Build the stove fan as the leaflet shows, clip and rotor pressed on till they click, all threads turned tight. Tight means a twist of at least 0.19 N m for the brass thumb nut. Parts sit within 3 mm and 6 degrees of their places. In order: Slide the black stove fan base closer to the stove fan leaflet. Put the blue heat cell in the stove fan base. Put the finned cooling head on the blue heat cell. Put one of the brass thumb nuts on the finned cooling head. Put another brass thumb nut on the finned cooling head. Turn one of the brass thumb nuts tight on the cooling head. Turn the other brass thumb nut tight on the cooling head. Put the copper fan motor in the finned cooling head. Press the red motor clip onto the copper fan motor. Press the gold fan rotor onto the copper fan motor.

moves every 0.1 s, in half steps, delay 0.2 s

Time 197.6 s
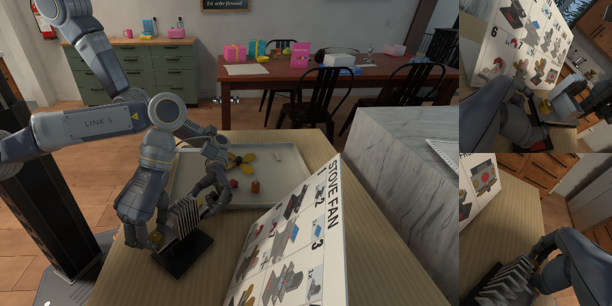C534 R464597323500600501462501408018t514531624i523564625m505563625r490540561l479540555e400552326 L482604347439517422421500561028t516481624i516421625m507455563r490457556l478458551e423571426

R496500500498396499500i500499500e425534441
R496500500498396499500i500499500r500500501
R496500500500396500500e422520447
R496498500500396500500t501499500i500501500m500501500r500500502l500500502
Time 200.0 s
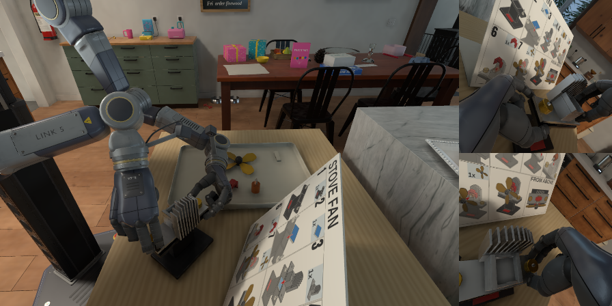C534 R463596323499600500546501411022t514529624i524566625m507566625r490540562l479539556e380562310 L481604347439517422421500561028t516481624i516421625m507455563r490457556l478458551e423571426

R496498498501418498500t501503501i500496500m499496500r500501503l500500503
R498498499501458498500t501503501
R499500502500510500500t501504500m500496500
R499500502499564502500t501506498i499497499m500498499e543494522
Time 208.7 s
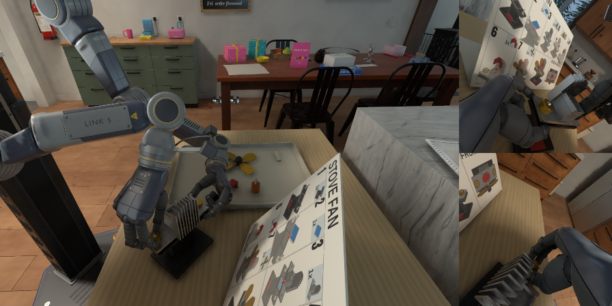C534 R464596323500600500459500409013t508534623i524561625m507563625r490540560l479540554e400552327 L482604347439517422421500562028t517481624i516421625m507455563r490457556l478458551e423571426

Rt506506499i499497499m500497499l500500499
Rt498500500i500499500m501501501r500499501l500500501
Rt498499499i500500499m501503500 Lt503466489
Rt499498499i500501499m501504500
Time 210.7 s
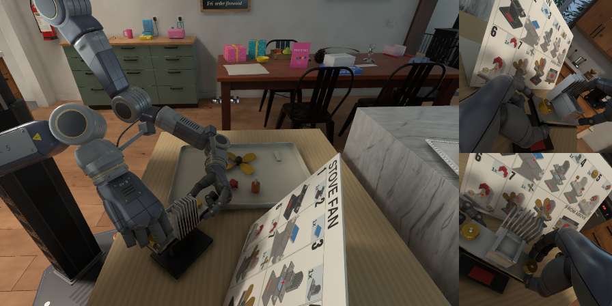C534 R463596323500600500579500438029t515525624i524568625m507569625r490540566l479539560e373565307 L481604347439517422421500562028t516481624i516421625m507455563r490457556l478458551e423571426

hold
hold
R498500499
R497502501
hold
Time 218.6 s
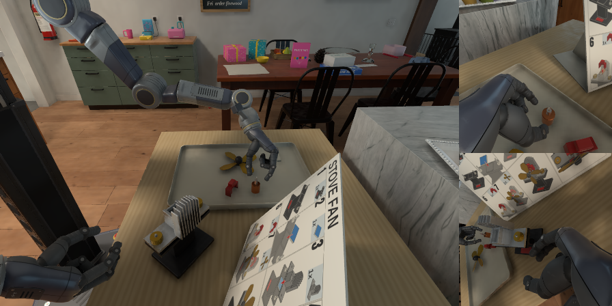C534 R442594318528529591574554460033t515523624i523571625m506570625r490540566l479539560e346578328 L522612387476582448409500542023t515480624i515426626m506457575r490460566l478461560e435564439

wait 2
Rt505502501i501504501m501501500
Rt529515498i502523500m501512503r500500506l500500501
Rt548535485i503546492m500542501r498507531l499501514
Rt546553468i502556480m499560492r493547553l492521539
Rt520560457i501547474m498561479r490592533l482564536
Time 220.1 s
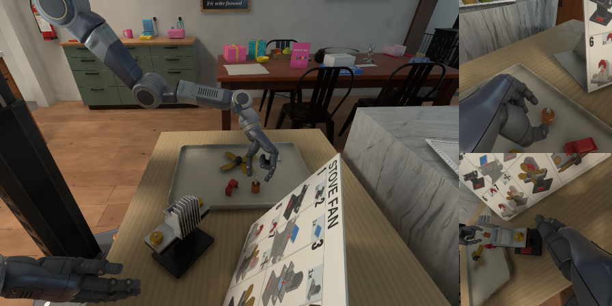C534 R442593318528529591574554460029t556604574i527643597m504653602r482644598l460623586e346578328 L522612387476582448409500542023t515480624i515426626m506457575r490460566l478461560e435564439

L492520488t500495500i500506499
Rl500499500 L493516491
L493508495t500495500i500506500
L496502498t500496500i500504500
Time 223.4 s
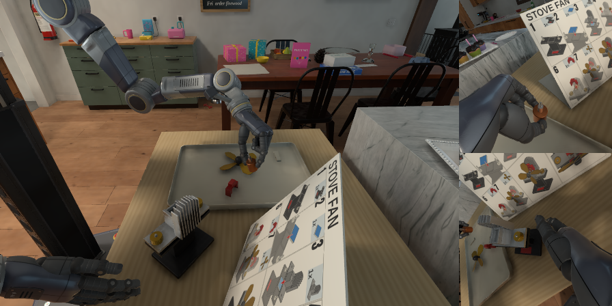C534 R442594318528529591574554460030t555604574i527643597m504654602r482645597l460623585e346578328 L515589375497592461425523562011t515472624i515436625m506455563r490458556l478458551e429569439

L474456474508520471500
L474460474508520471500
L471464475508520471500
L471464475507522473500
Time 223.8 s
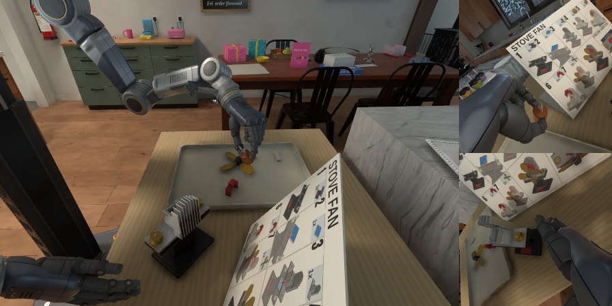C534 R442594318528529591574554460030t555604574i527643597m504654602r482645597l460623585e346578328 L511581370511593466439533572011t515472624i515436625m506455563r490458556l478458551e427570439

L470468477509522473500
L469472476509522473500
L467474476507522473500
L467476476507522473500
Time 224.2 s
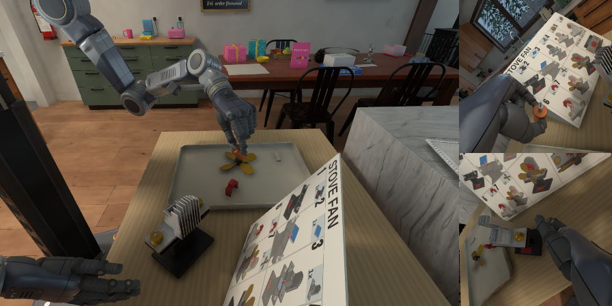C534 R442594318528529591574554460030t555604574i527643597m504654602r482645597l460623585e346578328 L504573363527591469463539584011t515472624i515436625m506455563r490458556l478458551e425571439

L466480478507522473500
L463484479509522473500
L463486479509522473500
L461490478509524473500
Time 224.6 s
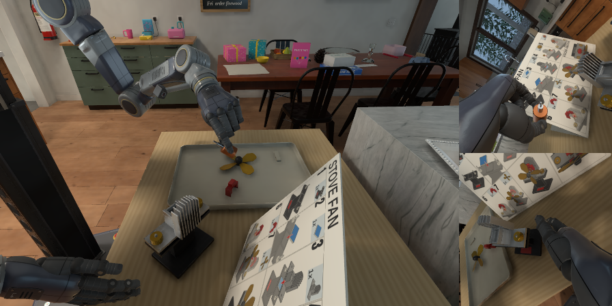C534 R442594318528529591574554460030t555604574i527643597m504654602r482645597l460623585e346578328 L498568358541586469487539591011t515472624i515436625m506455563r490458556l478458551e423572439

L461492478508524475500
L459496479508524475500
L457500478508524475500
L457502478508524475500
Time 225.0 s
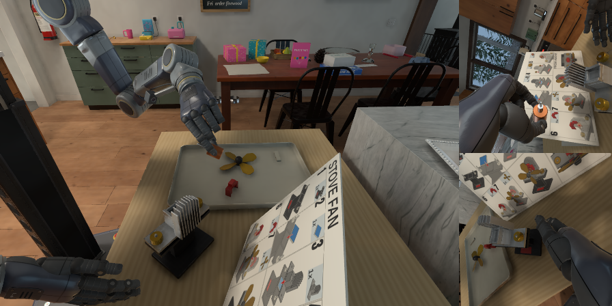C534 R442594318528529592574554460030t555604574i527643597m504654602r482645597l460623585e346578328 L490566353552578466511533594011t515472624i515436625m506455563r490458556l478458551e420573439

L456504480508526475500
L454508479508526475500
L454512479509526478500e489502506
L452516480509526478500e489502506
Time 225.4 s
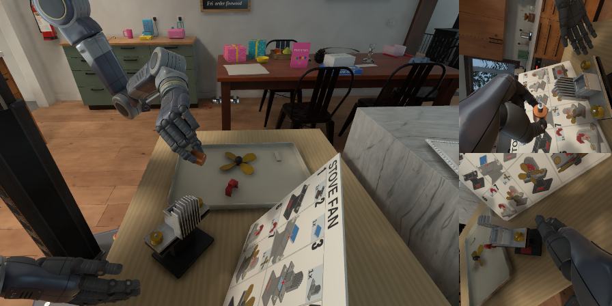C534 R442594318528529592574554460030t555604574i527643597m504654602r482645597l460623585e346578328 L482567348558571461532524592011t515472624i515436625m506455563r490458556l478458551e418574439

L452520480510526476500e486506503
L453524479510526476500e487506501
L464534472508522480500
L484548470506518485500
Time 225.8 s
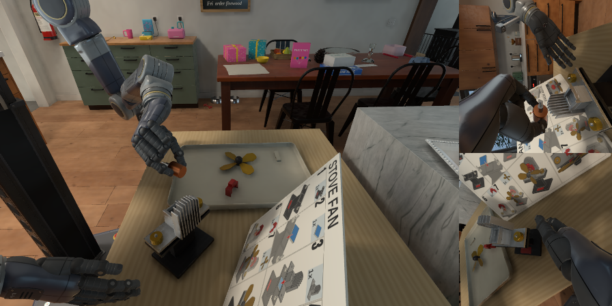C534 R442594318528529592574554460030t555604574i527643597m504654602r482645597l460623585e346578328 L471571343562563454553509584011t516472624i515436625m506455563r490458556l478458551e414575440

L501552470504512491500
L512542477
L512528487
Lt500485496m500500499r499499500
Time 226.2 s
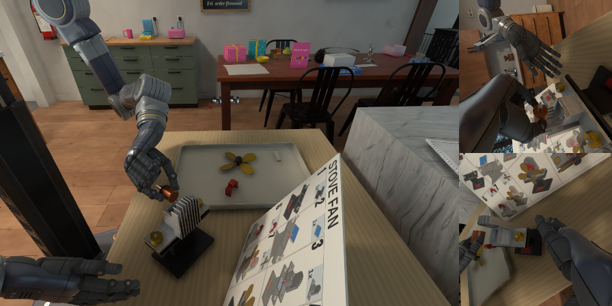C534 R442594318528529591574554460030t555604574i527643597m504654602r482645597l460623585e346578328 L469581336563559449563500578011t516472624i515436625m506455563r490458556l478458551e414575439

hold
hold
hold
hold
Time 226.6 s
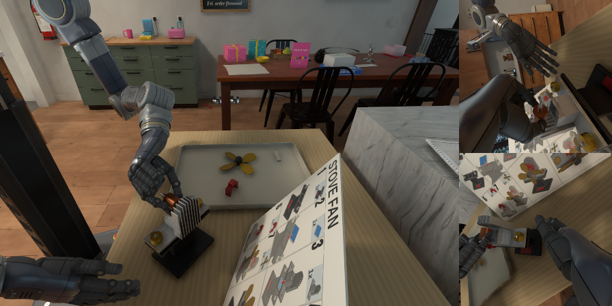C534 R442594318528529592574554460030t555604574i527643597m504654602r482645597l460623585e346578328 L470584335563559449563500578011t515472624i515436625m506455562r490457556l478458551e415575439

hold
L499500502
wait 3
L501504503501498498500
L503510503501496498500
L501514503
L499516502
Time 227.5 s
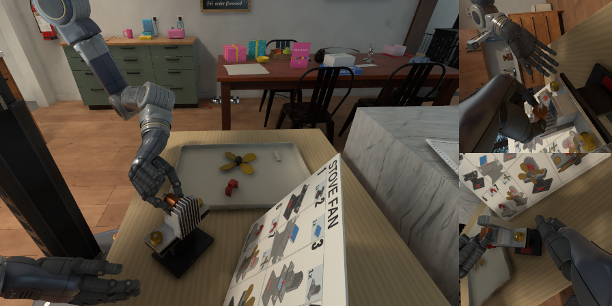C534 R442594318528529591574554460030t555604574i527643597m504654602r482645597l460623585e346578328 L471584335563559450563500578011t515472624i515436625m506455562r490457556l478458551e414575439

L499512502
L499508502t501489497i502511497
Lt500496499i500504499
L497500501t500501500i500499500
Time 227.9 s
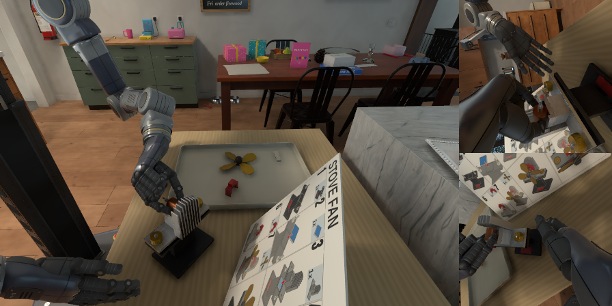C534 R442594318528529591574554460030t555604574i527643597m504654602r482645597l460623585e346578328 L471588335564558450562499579011t515472624i515436625m506455562r490457556l478458551e413576439

Lt500502500i500498500
Lt500503500i500497500
Lt500504500i500496500
Lt500504500i500495500m500501505r500500503l500502504
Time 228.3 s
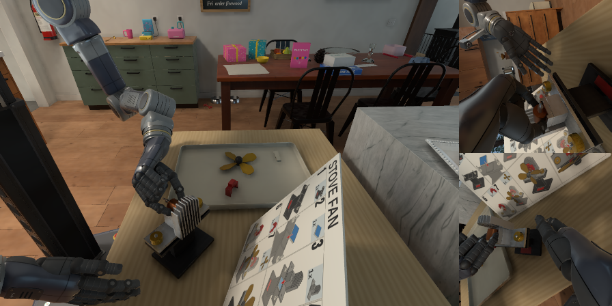C534 R442594318528529591574554460030t555604574i527643597m504654602r482645597l460623585e346578328 L471588335564558450562499579014t515474624i515435625m506455562r490457556l478458551e412576439

Li500496500m500501506r500501504l500501503
Lt500501500m500499507r500502507l501502506
Lm500500506r500501504l501500503
Lm500500502r500499503l500500503
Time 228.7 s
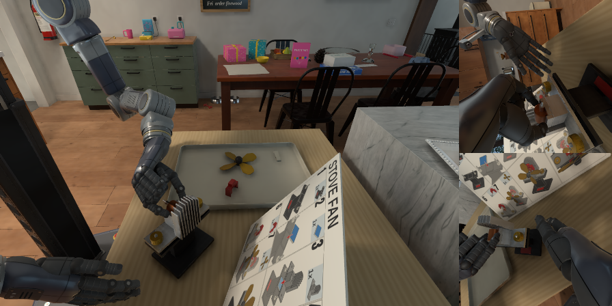C534 R442594318528529591574554460030t555604574i527643597m504654602r482645597l460623585e346578328 L471588335564559450562499579019t515478624i515430625m506456566r490458559l478459553e412576439

Lm500500502r500500502l500500502
Lm500500502r500500502
hold
Lm500500502r500501501l501500501
L497496503
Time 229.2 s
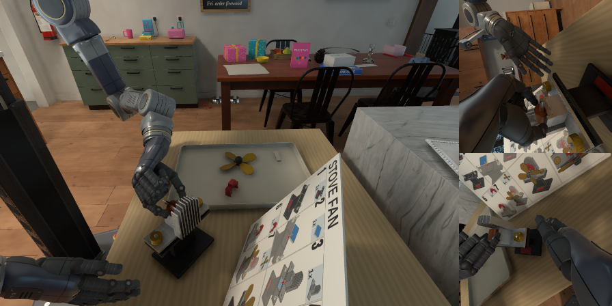C534 R442594318528529591574554460030t555604574i527643597m504654602r482645597l460623585e346578328 L471588335564559450562499579020t515478624i515429625m506456573r490459564l478460558e412576439

L490482509m500500501r500501501
L483464521l500501501
L478452539r500500501
L479448556
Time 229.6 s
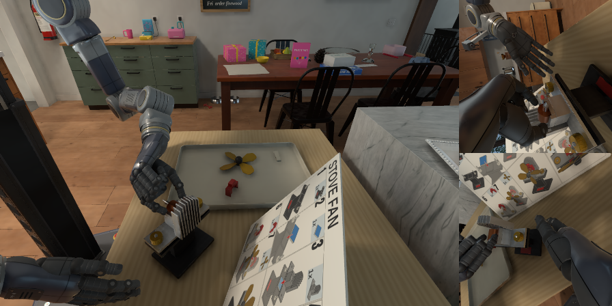C534 R442594318528529592574555460030t555604574i527643597m504654602r482645597l460623585e346578328 L470586336564558450562499579020t515478624i515429625m506456574r490460565l479460559e412576439

L498458573501498503500
L523476583503498508500
L550500572508496512500
L571518559511494515500
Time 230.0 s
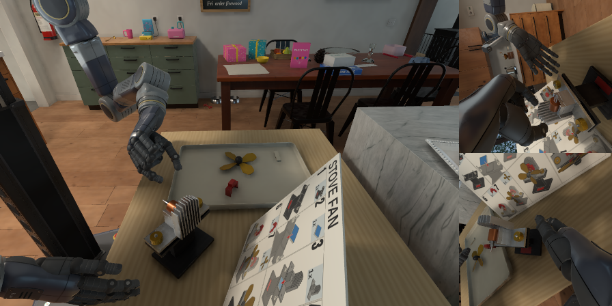C534 R442593318528529592574554460030t555604574i527643597m504654602r482645597l460623585e346578328 L468576350564560451561500579020t515478624i515429625m506456574r490460566l478461560e405577440

L574528556512494518500
L568534560514494519500
L553540565514492519500
L539546570513492521500e526486521
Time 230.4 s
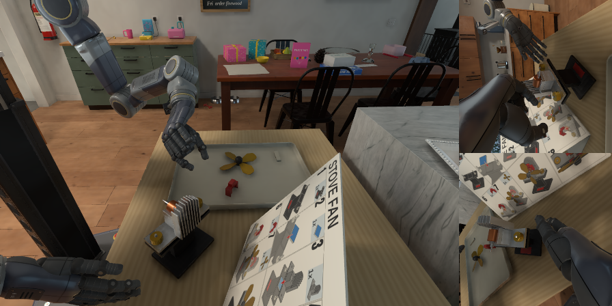C534 R442594318528529591574555460030t555604574i527643597m504654602r482645597l460623585e346578328 L485582366556572460557501582020t515478624i515429625m506456574r490460566l478461560e416574445

L525554571513492521500
L519560566514492519500
L522560548510494513500
L529556525508496507500
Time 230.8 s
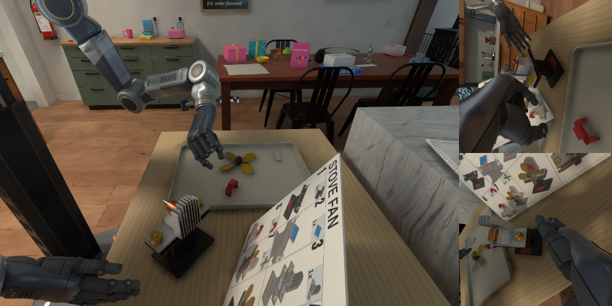C534 R442593318528529591574554460030t555604574i527643597m504654602r482645597l460623585e346578328 L491593379547583470553501585020t515478624i515429625m506456574r490460566l478461560e419572448

L527546507
L522532498
L512514498500500500500
L503502499
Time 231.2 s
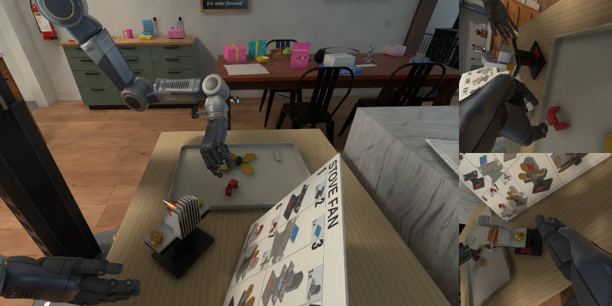C534 R442594318528529591574555460030t555604574i527643597m504654602r482645597l460623585e346578328 L497605384543587475551500586020t515478624i515429625m506456574r490460566l478461560e422571448

hold
hold
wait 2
L502510496
L507520494
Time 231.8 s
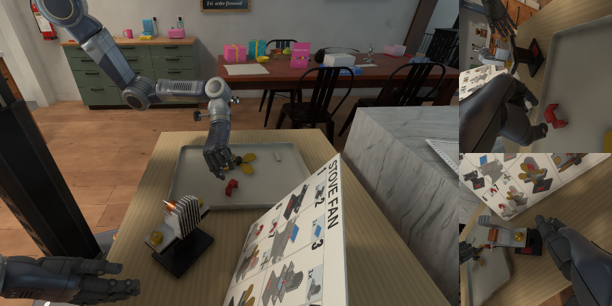C534 R442594318528529591574554460030t555604574i527643597m504654602r482645597l460623585e346578328 L498606384543586475551500586020t515478624i515429625m506456574r490460566l478461560e423570448

L509522493
L509522493t500497500i500504500
L509518495t500496500i500505500
L506512496t500496500i500505500
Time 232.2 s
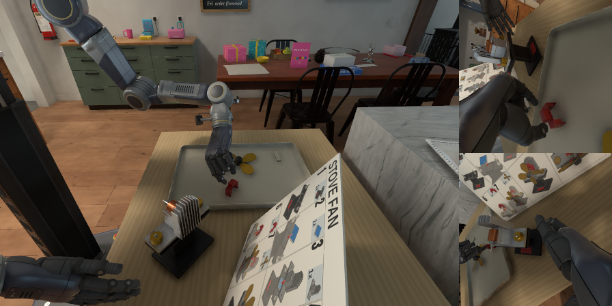C534 R442594318528529591574554460030t555604574i527643597m504654602r482645597l460623585e346578328 L499610383543587475551500586020t515478624i515429625m506456574r490460566l478461560e425570447

L501506498t500496500i500505500
Lt500497500i500505500
Lt500497500i500505500
Lt501500500i500502500
